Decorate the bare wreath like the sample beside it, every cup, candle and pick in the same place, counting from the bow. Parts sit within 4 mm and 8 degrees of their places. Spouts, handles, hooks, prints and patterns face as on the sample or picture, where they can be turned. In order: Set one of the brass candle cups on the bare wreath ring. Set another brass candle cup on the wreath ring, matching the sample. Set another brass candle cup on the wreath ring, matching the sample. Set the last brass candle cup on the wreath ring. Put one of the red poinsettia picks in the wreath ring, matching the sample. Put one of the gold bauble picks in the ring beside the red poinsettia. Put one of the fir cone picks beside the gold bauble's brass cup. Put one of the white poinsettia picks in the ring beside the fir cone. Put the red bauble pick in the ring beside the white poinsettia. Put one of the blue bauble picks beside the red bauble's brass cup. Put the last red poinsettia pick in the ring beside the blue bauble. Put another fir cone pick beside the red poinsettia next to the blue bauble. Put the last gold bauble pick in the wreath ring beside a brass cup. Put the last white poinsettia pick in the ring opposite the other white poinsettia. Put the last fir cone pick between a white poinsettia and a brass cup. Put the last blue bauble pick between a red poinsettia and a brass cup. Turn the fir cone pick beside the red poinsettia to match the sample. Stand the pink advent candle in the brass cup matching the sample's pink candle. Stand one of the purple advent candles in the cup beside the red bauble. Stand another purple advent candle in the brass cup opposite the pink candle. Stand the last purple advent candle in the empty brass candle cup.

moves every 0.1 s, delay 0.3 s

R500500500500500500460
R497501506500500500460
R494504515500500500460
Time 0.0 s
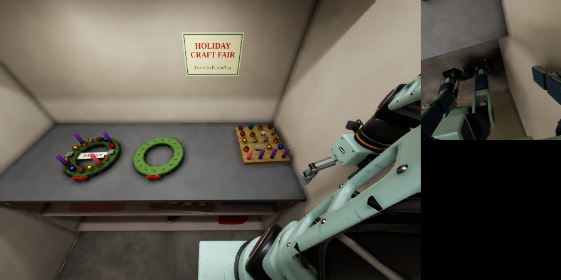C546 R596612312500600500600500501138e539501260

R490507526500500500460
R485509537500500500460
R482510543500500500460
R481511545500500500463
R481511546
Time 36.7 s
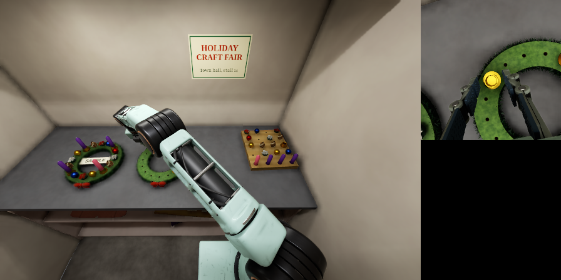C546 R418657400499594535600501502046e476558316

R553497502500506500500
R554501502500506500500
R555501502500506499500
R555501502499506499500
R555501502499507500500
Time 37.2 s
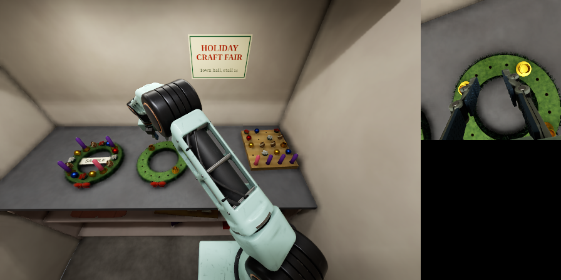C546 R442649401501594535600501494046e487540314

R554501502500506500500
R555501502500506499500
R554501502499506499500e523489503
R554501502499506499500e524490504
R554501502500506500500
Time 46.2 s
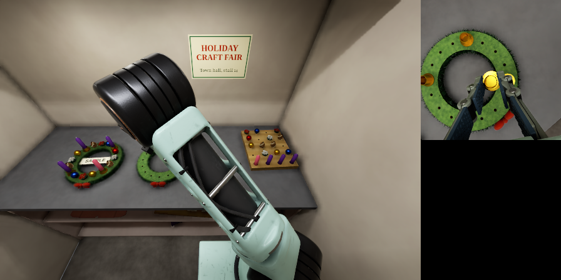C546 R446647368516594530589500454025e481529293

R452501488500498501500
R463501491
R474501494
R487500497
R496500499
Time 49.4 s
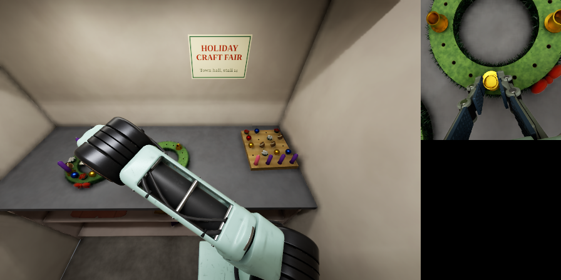C546 R417667361515594531590500456025e463552293

hold
hold
hold
hold
R500490500
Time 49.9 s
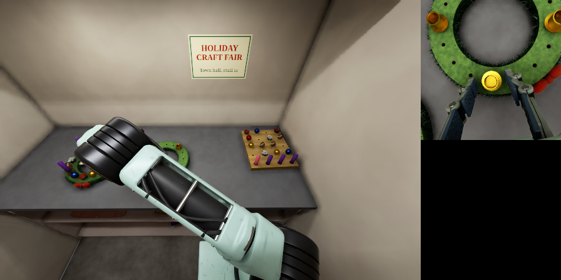C546 R417667361515594531590500456053e463552293

R501479501
R504468502
R510463505
R524468513499501500500
R539479520499502500500
R546491525499503501500
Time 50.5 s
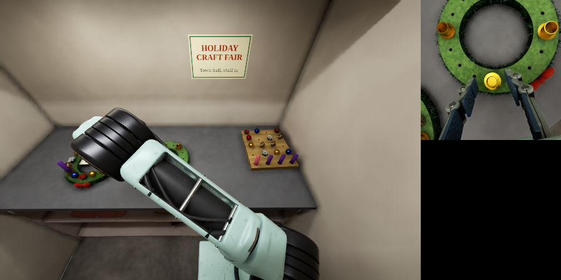C546 R420654362515594531590501456053e467544292

R548497525498503501500
R549501525498503501500
R549501525499503501500
R550502525499503501500
R548501525499503501500
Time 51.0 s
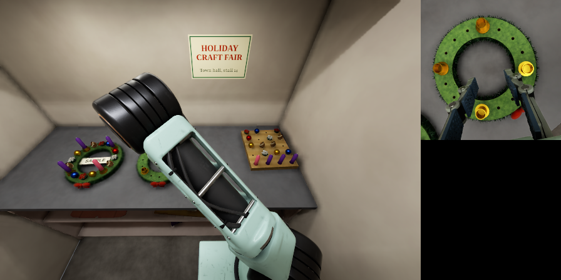C546 R443649374514595528588501452053e480533298

R548502525498503500500
R549501525498503500500
R549502526499503501500
R549501525499504501500
R548501524499504501500
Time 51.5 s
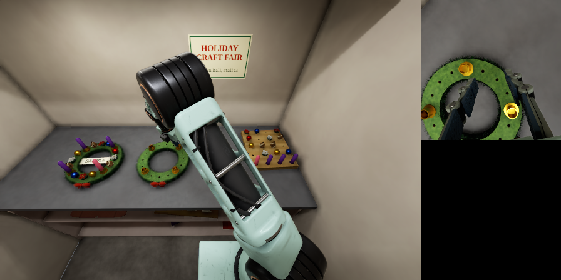C546 R470650388514596524585501447053e492530308

R549502525499503501500
R548502525499502501500
R548502525499503500500
R549501525498503500500
R548501524498503501500
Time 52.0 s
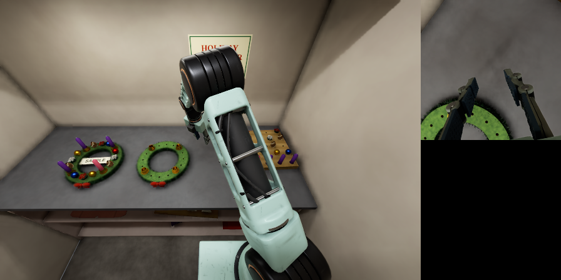C546 R497651401513597521582502442053e505531318

R549501525499503501500e530511519
R550502525499503501500
R549502525499503501500
R549502525499503501500
R549501525499503500500
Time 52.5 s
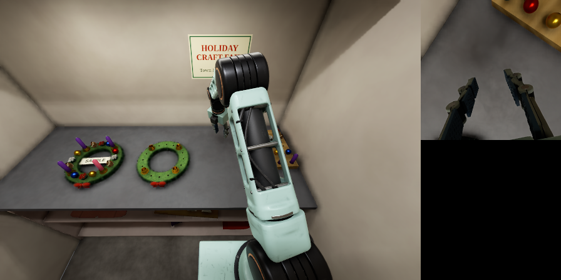C546 R524651415513598517578501438053e520537329

R549501525499503500500
R546502524499503501500
R545502523
R536501518500501500500
R525500513
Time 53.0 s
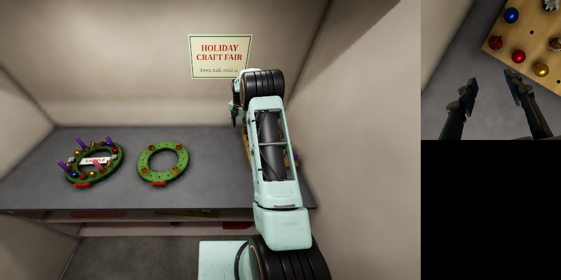C546 R551652429512598513574500433053e535550338

R511500507
R504501502
hold
hold
R500510501500501500500
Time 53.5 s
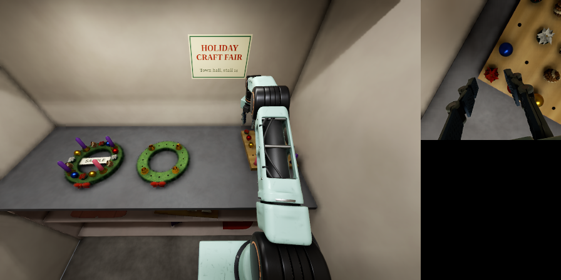C546 R562653434512598513574500432053e542559342

R500521502
R500529502500500500500
R500528501
R500523500
R500517500
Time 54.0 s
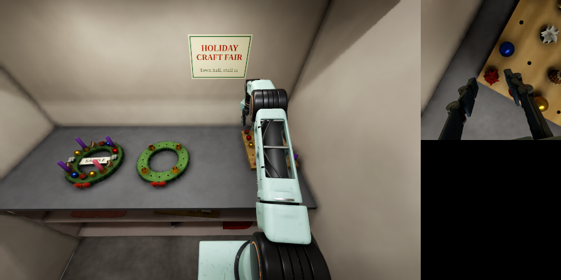C546 R562660435512598513573500432053e542563344

R500508500
R500503500
hold
hold
R500500500500500500478
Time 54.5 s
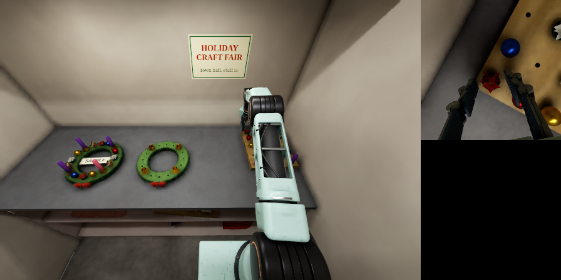C546 R562668435512598513573500432053e542567345

hold
hold
hold
hold
hold
R500500500500500500492
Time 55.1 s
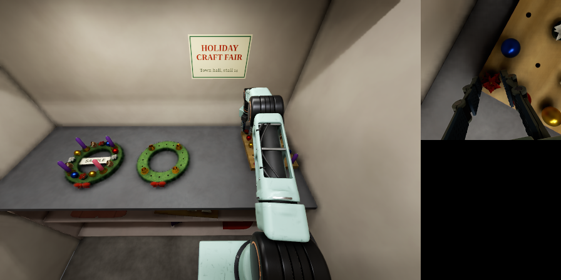C546 R562668435512598513573500432038e542567345

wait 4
R500490500
R500479500
R498467498500499500500
R494462496500498500500
R485465491500492500500
R477474485499486500500
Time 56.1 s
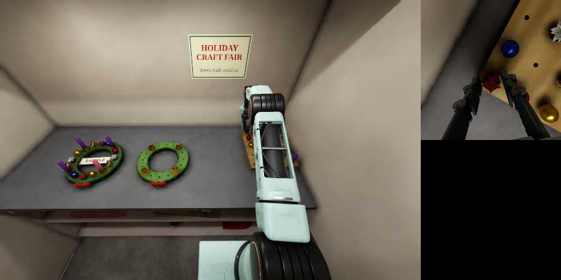C546 R562662435512598514573500432038e542562343

R474484483499483500500
R474491483499482500500
R473497483499481500500
R473499483500482500500
R473500483500482500500
